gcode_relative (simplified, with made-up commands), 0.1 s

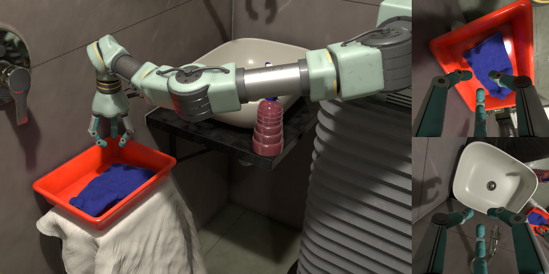R 591 -198 1166, 0 0 -100, 0 100 0, 30, tips 0 -23 147, 20 12 147, -20 12 147. L 635 401 822, 6 1 -100, -98 -21 -6, 36, tips 0 26 147, 22 -13 146, -23 -13 147. Camera -185 1056 1482, 52 -66 -54, -79 -61 -1

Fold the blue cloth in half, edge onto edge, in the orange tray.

T1 G91 G1 X0.0 Y0.0 Z0.0 A0.0 B0.0 C0.0 S30.4
T2 G91 G1 X5.7 Y-2.8 Z-13.7 A0.0 B0.0 C0.0 S35.7
